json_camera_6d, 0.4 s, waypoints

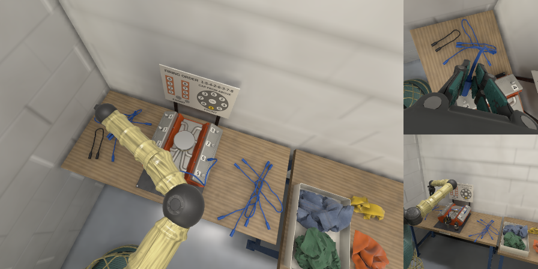R -435 -60 1001, -28 8 96, 79 -54 28, 15. Base. Camera 1303, 6 -40 -91
{"arm": {"position": [-0.435, -0.060, 1.001], "rotation": [-0.540, -0.837, -0.086, 0.794, -0.541, 0.276], "gripper": 0.015}, "base": [0.000, 0.000, 0.000]}

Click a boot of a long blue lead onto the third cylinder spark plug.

{"arm": {"position": [-0.427, -0.085, 0.870], "rotation": [-0.590, -0.764, -0.262, 0.707, -0.645, 0.289], "gripper": 0.000}, "base": [0.000, 0.000, 0.000]}
